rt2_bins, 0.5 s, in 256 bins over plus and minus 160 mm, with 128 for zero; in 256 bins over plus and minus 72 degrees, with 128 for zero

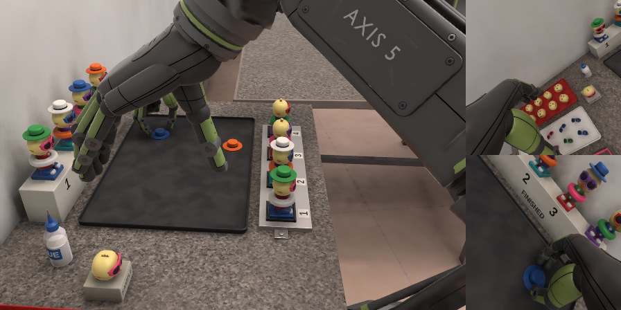R 648 -249 27, -1 -1 -100, 94 35 -1, 33, tips 15 23 124, 24 71 126, 7 71 125, -10 40 66, -21 39 60. L 499 308 302, 0 0 -100, -100 0 0, 96, tips 15 12 123, 21 -106 124, 4 -106 125, -13 -107 122, -28 -104 102. Base. Camera 398 653 530, 7 -84 -54, -100 -8 0

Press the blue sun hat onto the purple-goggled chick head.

0 128 128 124 128 128 128 217 128 134 128 128 122 128 128 123 128 128 128 128 128 128 128 128 128 128 128 128 128 0 128 128 128 128 128 128 128 128 128 128 128 128 128 128 128 128 128 128
